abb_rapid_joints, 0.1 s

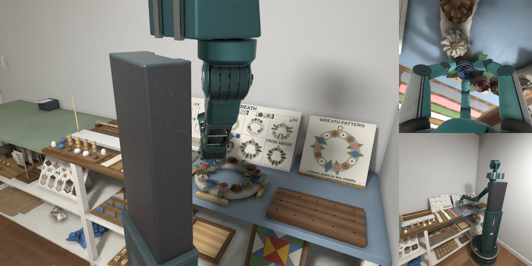R joints -62 31 68 -20 -64 -147, 360 455 916, 0 1 -100, -84 -54 0, 42, tips 0 -30 151, 25 15 152, -25 15 151. Torso joints 780. Base. Camera -314 -512 1535, 49 79 -38, 85 -53 0
MoveAbsJ [-62.0,31.1,67.9,-20.4,-63.9,-147.2], vmax, fine, tool0;
g_MoveTo 42.5;
Set_thumb [0.0,-30.3,151.2];
Set_index [25.2,14.6,151.5];
Set_middle [-25.3,14.6,151.4];
Set_torso [779.7];
Set_base [0.0,0.0,0.0];

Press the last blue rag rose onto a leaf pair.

MoveAbsJ [-62.1,31.3,73.3,-19.6,-69.2,-149.3], vmax, fine, tool0;
g_MoveTo 44.7;
Set_thumb [0.0,-30.0,151.0];
Set_index [26.5,15.4,151.5];
Set_middle [-25.8,14.8,151.3];
